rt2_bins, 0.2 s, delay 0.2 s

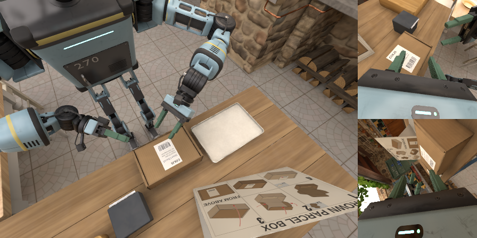R 446 -64 954, 72 63 -28, -37 2 -93, 60. L 499 76 963, 24 -78 -58, -96 -29 0, 60. Camera 747 -5 1508, -42 24 -88, 53 85 -2

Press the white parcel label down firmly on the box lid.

0 128 128 128 128 128 128 116 128 128 128 128 128 128 117
